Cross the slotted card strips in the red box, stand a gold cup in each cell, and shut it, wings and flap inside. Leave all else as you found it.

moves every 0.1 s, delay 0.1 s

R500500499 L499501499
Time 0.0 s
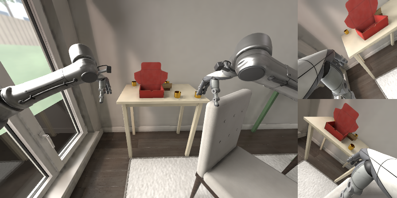C526 R569554356500600500490500600104t509490633i525612635m507613635r489613631e638548288 L440559375500600500509500400104t509510633i525388635m506387635r489387631e377547299 E494526

L500500499
R499497499e497495504 L500497499e502494502
R499494498e497492504 L500493499e501491501
R499490498e498488503 L499490498e502487501
R500487499e498485503 L499488498e502484501
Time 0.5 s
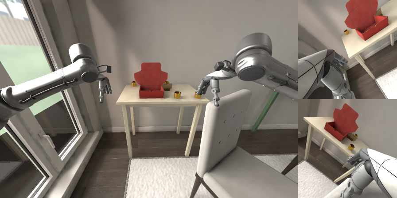C526 R569553356500600500490500600104t509490633i525612635m507613635r489613631e638548288 L440559375500600500509500400104t509510633i525388635m506387635r489387631e377547299 E494526

R500483499e497482504 L499484499e502480501
R500481499e497481505 L500481499e503478502
R500478499e497478505 L500478499e503477502
R500475499e496475505 L500475499e503474502
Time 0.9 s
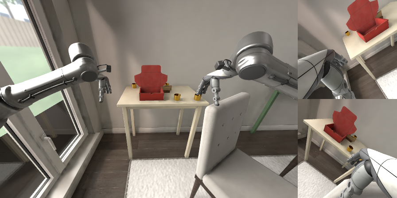C526 R569553356500600500490500600104t509490633i525612635m507613635r489613631e638547289 L440558374500600500509500400104t509510633i525388635m506387635r489387631e377546300 E494526

R499477498e497476505 L499477499e503475502
R499478498e497477504 L499478499e502476501
R500481499e497479504 L499481499e502478501
R500482499e497480504 L499482498e502479501
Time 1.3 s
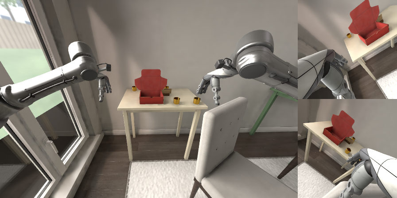C526 R569551356500600500491500600104t509490633i525612635m507613635r489613631e637546289 L440557375500600500509500400104t509510633i525388635m506387635r489387631e377545300 E494526

R499483499e497481504 L499482499e502479502
R499482499e498480504 L500482499e502479502
R500479499e498477504 L500480499e502476502
R500477499e498475504 L500478498e502474501
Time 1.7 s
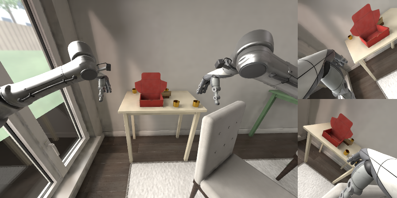C526 R569552356500600500490500600104t509490633i525612635m507613635r489613631e637546289 L440558375500600500509500400104t509510633i525388635m506387635r489387631e377545300 E494526

R500477498e497475504 L499477498e502474501
R499479498e497477504 L499479499e502476501
R499481499e497479504 L499481499e503478502
R500483499e497480504 L499483499e502479502
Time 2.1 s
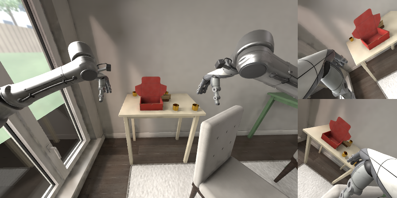C526 R569552356500600500491500600104t509490633i525612635m507613635r489613631e637546289 L440557375500600500509500400104t509510633i525388635m506387635r489387631e377545299 E494526

R500480499e498478504 L500480499e502477502
R500477498e497476504 L500477499e502474502
R499476498e497475504 L499476498e503473502
R499478498e497476504 L499478498e502475501
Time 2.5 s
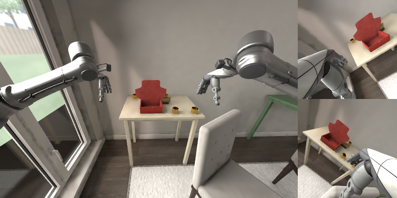C526 R570552356500600500491500600104t509490633i525612635m507613635r489613631e637547289 L440558374500600500509500400104t509510633i525388635m506387635r489387631e377545299 E494526

R499480499e497478504 L499480499e502477502
R500480499e497478504 L500480499e502476502
R500478499e497477504 L500479499e502475502
R500478499e497476504 L499479498e502475501
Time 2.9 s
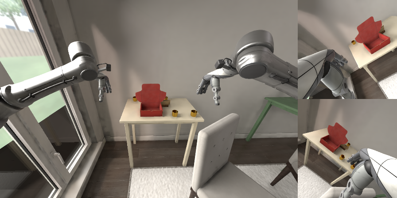C526 R569552356500600500491500600104t509490633i525612635m507613635r489613631e637547289 L440558374500600500509500400104t509510633i525388635m506387635r489387631e377545299 E494526

R499480498e497477504 L499479498e502477501
R499481498e497479504 L499480498e503478502
R499481499e497480505 L500481499e503478502
R500481499e497479505 L500481499e503478502
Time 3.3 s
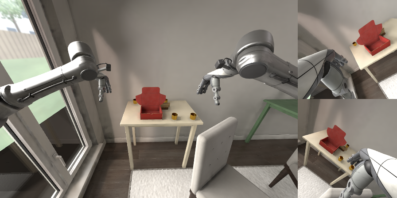C526 R569552356500600500491500600104t509490633i525612635m507613635r489613631e637546289 L440557374500600500509500400104t509510633i525388635m506387635r489387631e377545299 E494526

R500479499e497478504 L499480499e503476502
R500481498e497479504 L499482498e502478501
R499483498e497481504 L499483498e502479502
R499481498e497480505 L499481499e503478502
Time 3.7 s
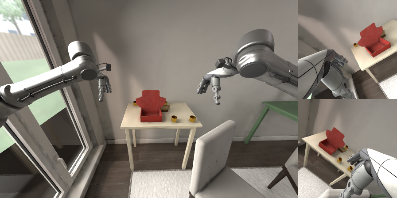C526 R570552356500600500491500600104t509490633i525612635m507613635r489613631e637546288 L440558374500600500509500400104t509510633i525388635m506387635r489387631e377545299 E494526

R499480499e497479505 L499480499e503477502
R500480499e497478504 L500480499e503477502
R500482498e497480504 L500482498e503478502
R500482498e497481504 L499482498e503479502
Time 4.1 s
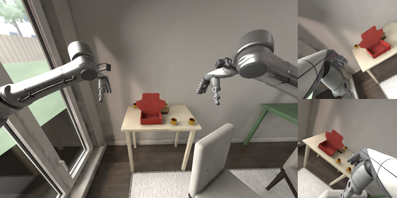C526 R570551356500600500491500600104t509490633i525612635m507613635r489613631e638546288 L440557374500600500509500400104t509510633i525388635m506387635r489387631e377545299 E494526

R499484498e497482505 L499483498e502481502
R499481499e497479505 L499480499e503478502
R499480499e497478505 L499481499e503477502
R500479498e497478504 L499480498e502477502
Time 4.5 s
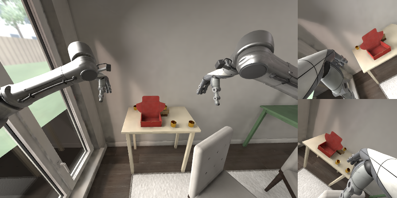C526 R569552356500600500491500600104t509490633i525612635m507613635r489613631e637546288 L440557374500600500509500400104t509510633i525388635m506387635r489387631e377545299 E494526

R500480498e497478504 L499480498e502476502
R499482498e498478504 L500481498e502476502
R499484499e498478503 L500484499e501478501
R499487499e498483503 L499488499e502482502
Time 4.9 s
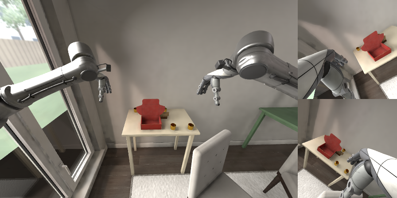C526 R569553356500600500491500600104t509490633i525612635m507613635r489613631e638547288 L440558374500600500509500400104t509510633i525388635m506387635r489387631e377546299 E494526

R500490498e497488504 L499491499e502487502
R499494498e497494505 L499494498
Re497495504
hold
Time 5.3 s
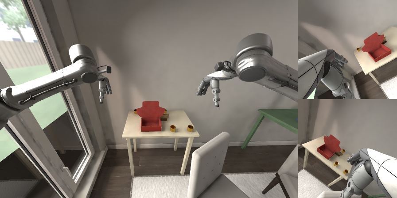C526 R569554356500600500491500600104t509490633i525612635m507613635r489613631e638548288 L440560374500600500509500400104t509510633i525388635m506387635r489387631e377548299 E494526

R500499499
hold
hold
hold
R499496498e497495505 L499496499e503492502
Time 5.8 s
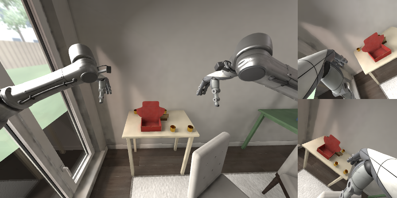C526 R570554356500600500491500600104t509490633i525612635m507613635r489613631e638548288 L440559374500600500509500400104t509510633i525388635m506387635r489387631e377547299 E494526

R499488498e497487505 L499488499e503484502
R499479498e496480506 L500479498e503477502
R500475498e496477506 L500475498e504475503
R500476498e496476506 L499476498e504475502
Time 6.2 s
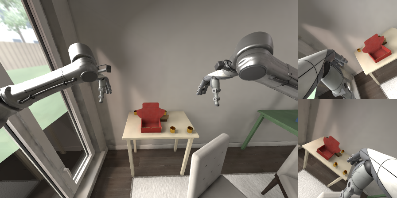C526 R569552356500600500490500600104t509490633i525612635m507613635r489613631e638548288 L440558374500600500509500400104t509510633i525388635m506387635r489387631e377547299 E494526

R499480498e497479505 L499481498e503477502
R499489498e498484504 L499489498e501483501
L499496499
hold
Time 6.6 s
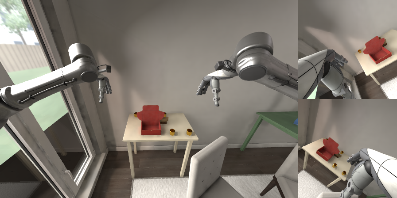C526 R569554356500600500491500600104t509490633i525612635m507613635r489613631e638549288 L440560374500600500509500400104t509510633i525388635m506387635r489387631e377548299 E494526

hold
hold
hold
E500509
E500533
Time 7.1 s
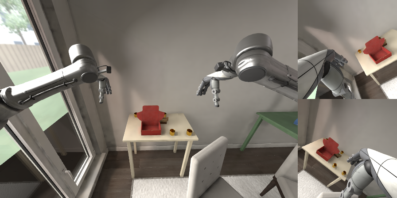C527 R569554355500600500491500600104t509490633i525612635m507613635r489613631e638548288 L440560374500600500509500400104t509510633i525388635m506387635r489387631e377548299 E494526

E500564
E500589
E500594
E499576
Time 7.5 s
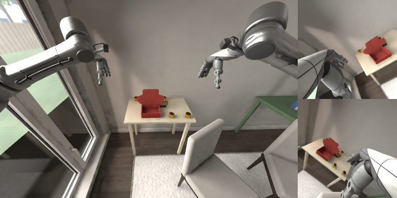C541 R570547357500600500491500600104t509490633i525612635m507613635r489613631e638542289 L440553376500600500509500400104t509510633i525388635m506387635r489387631e377541300 E494541

hold
hold
hold
hold
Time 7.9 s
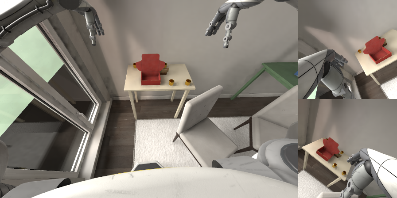C553 R569542359500600500490500600104t509490633i525612635m507613635r489613631e638537292 L440548378500600500510500400104t509510633i525388635m506387635r489387631e377536302 E494552

hold
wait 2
B501500500
B504500500
B509499500
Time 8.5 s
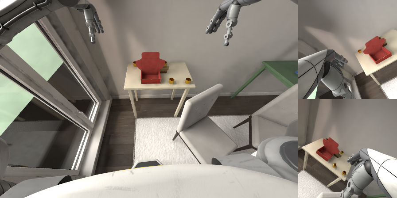C553 R569542359500600500490500600104t509490633i525612635m507613635r489613631e638537292 L440548378500600500510500400104t509510633i525388635m506387635r489387631e377536303 E494553

B514499500
B519498500
B524498500
B529498500
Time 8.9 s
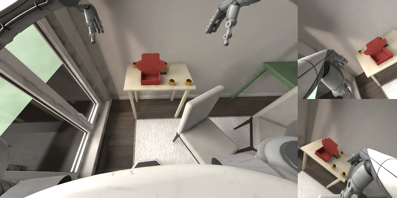C553 R569542360500600500490500600104t509490633i525612635m507613635r489613631e638537293 L440548378500600500510500400104t509510633i525388635m506387635r489387631e377536303 E494553

R500500499 B533497500
B537497500
B541497500
B544497500
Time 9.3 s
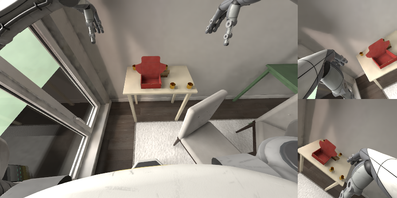C553 R569542360500600500490500600104t509490633i525612635m507613635r489613631e638537293 L440548378500600500510500400104t509510633i525388635m506387635r489387631e377536303 E494553

B547496500
B550496500
B552495500
B554495501
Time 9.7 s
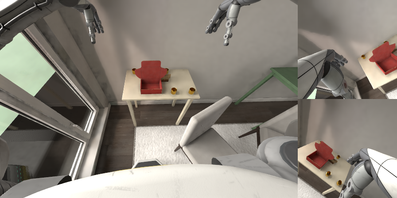C553 R569542360500600500490500600104t509490633i525612635m507613635r489613631e638537292 L440548378500600500510500400104t509510633i525388635m506387635r489387631e377536303 E494553

B555496501
B556496500
B556495500
B555495500
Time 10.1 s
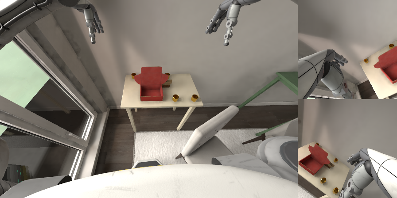C553 R569542360500600500490500600104t509490633i525612635m507613635r489613631e638537292 L440548378500600500510500400104t509510633i525388635m506387635r489387631e377536302 E494553

B555496500
B553496500
B552496500
B549496500
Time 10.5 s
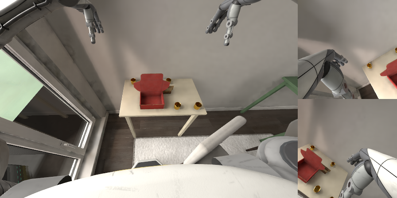C553 R569542359500600500490500600104t509490633i525612635m507613635r489613631e638537291 L440548378500600500510500400104t509510633i525388635m506387635r489387631e377536302 E494553

B547496500
B544496500
B541496500
B537497500
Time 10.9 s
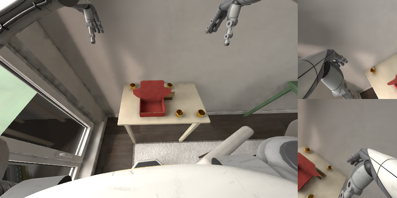C553 R569542359500600500490500600104t509490633i525612635m507613635r489613631e638537291 L440548378500600500510500400104t509510633i525388635m506387635r489387631e377536302 E494553

B533498500
B528498500
B524498500
B519498501
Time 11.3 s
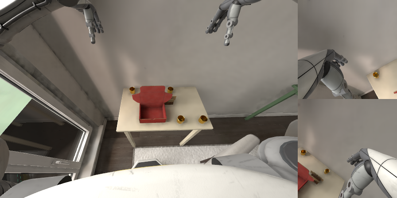C553 R569542359500600499490501600104t509490633i525612635m507613635r489613631e638537290 L440548377500600500510500400104t509510633i525388635m506387635r489387631e377536300 E494553

B514499500
B508499500
hold
hold
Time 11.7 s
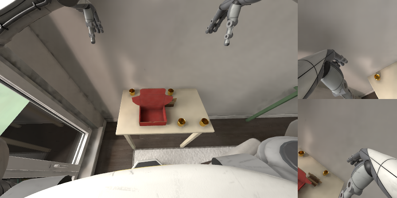C553 R569542359500600499490501600104t509490633i525612635m507613635r489613631e638537291 L440548377500600500510500400104t509510633i525388635m506387635r489387631e376536301 E494553

hold
hold
hold
hold
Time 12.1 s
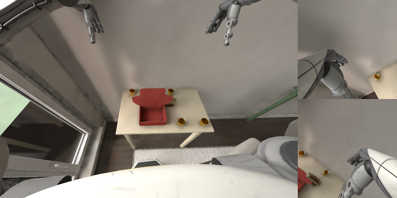C553 R569542360500600500490500600104t509490633i525612635m507613635r489613631e638537292 L440548378500600500510500400104t509510633i525388635m506387635r489387631e377536303 E494553

hold
Lr500509501
Lr499540495
Li501500500r500566467
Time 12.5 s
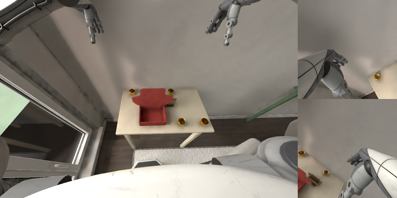C553 R569542359500600500490500600104t509490633i525612635m507613635r489613631e638537292 L440548378500600500510500400104t509510633i525388635m506387635r488403632e377536302 E494553

L499500498r500554446
Lr502525453
Lr501503474
Lr501500491
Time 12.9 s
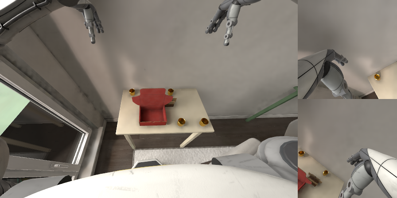C553 R569542360500600500490500600104t509490633i525612635m507613635r489613631e638537292 L440548378500600500510500400104t509510633i526388635m506387635r489457576e377536302 E494553

Lr500500495
Lr500500498
Rr500491501
Rr499460495
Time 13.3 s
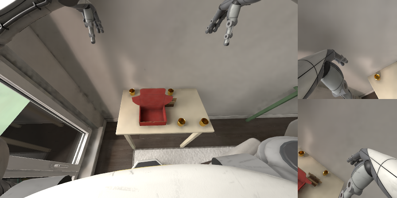C553 R569542360500600500490500600104t509490633i525612635m507613635r489611632e638537292 L440548378500600500510500400104t509510633i526388635m506387635r489457571e377536302 E494553

Ri501500500r500434467
Rr500446446
Rr502475453
Rr501497474
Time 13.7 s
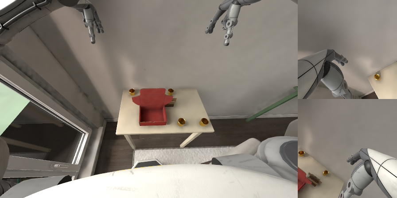C553 R569542360500600500490500600104t509490633i526612635m507613635r489543582e638537292 L440548378500600500510500400104t509510633i526388635m506387635r489457571e377536302 E494553

hold
Rr500500495
R500505499500500501500t501505501i500496501m500497500r500500498 L502505497t501495501i500504501m500503500
R500514501500500502500t501509501i500493501m500493500 L507511495t501491501i500508501m500507500
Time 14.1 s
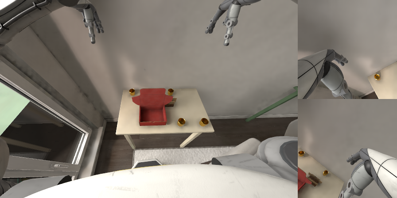C553 R569543360499600500490500600104t509491633i526611635m507612635r489543572e638537292 L440549378500600500510500400104t509509633i526389635m506388635r489457571e377536302 E494553

R501528504500501505500t502511500i500490500m500490500 L516521491500500499500t502489500i500510500m500510500
R502542507500501507500t502510500i500490500m500489500 L524531487501501499500t502490500i500510500m500511500
R503551508501501509500t502509500i500491499m500489500 L530538485501501499500t502491500i500509500m500511500
R503555509501501510500t502509500i500491500m500490500 L534540484t502491500i500510500m500510500
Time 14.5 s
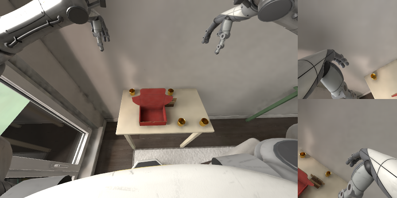C553 R569558363490600500491500600077t511505634i526598636m506598635r489543571e642545286 L449560373501600501509501400077t511495634i526402636m506402635r489457571e378543304 E494553

R503556509501501511500t502510500i500490500m500490500 L536540483500500498500t502490500i500510500m500510500
R502557510500501511500t502511500i500490500m500490500 L537541483t502489500i500510500m500510500
R501557510500502510500t502510500i500489500m500489500 L536540484501501498500t502490500i500510500m500511500
R501557510501502510500t502509500i500489500m500489500 L536540484t502491500i500510499m500511500
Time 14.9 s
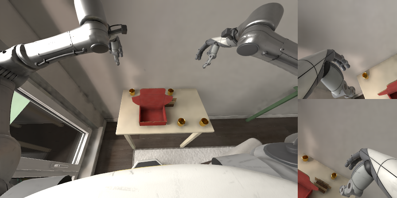C553 R570581368475597499493499600051t513518634i526585636m506585635r489543571e645558280 L464576367503600501509501400051t513482634i526416636m506415635r489457571e384554310 E494553

R501557509501502510500t501509500i500489500m500489500 L536539483500501498500t501491500i500510499m500511500e522519513
R502558509501501510500t501509500i500489500m500489500 L537539483500500498500t501492500i500506500m500505500
R502558510501501510500t501509500i500494500m500495500 L537539483501500498500t500498500i500504500m500505500
R501558510501502510500t500502500i500495500m500495500 L536540482501501498500t500498500i500503500
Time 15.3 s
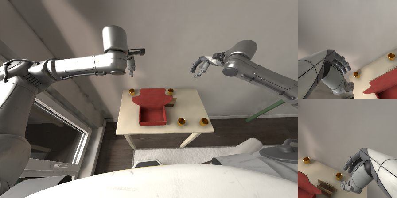C553 R570605372462592500495497600027t515529634i526571636m506572635r489543571e644574275 L480592361505600502508502400032t515473634i526425635m506425635r489457571e394564314 E494553

R501557510501502510500t500503500m500496500 L534541482501501498500t500498500i500502500
R501557510501502510500m500498499 L532542482501501497500t501487497i499506499m500506498r500500498
R501557510501502510500t501512497i499493498m500495498r500500498 L530543481501501497500t500499500i500501500m501500500r500501500e522527502
R500557510501502510500t500501500i500499500m501500500r501500500 L527545480501501497500t500496499i500503499m500503499r500500499e520528499
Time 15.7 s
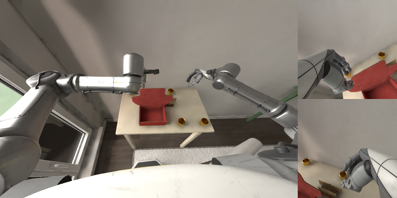C553 R571625376450587502497497600021t515531634i526569636m506569635r489543571e641587272 L493607354508600503507503400021t516467633i525430635m506430634r489457570e402574316 E494553

R501557510501501510500t500503499i500498499m500498500r500500499 L524546479502501496500t499505502i500498501m500497501r500500501e516530495
R501558510501501510500t499496502i500503501m500502501r500500501 L519549477502502496500e511532491
R501557511501502510500 L513549477502502495500t499503501m500498501e505532487
R500558511500502510500 L507548478502501495500e499532483
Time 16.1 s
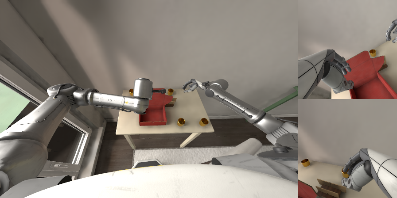C553 R571652381436577503499496600019t516533634i525568635m507568635r489543571e633603271 L503629345514599506505505400027t515471635i525428636m507427635r489457571e409591312 E494553

R501556511500502510500 L503542480502501496500e496526484
R502554511501502509500 L500531485502501497500
R501546509501502507500 L499518491501501497500
R501534506500501505500 L499508496
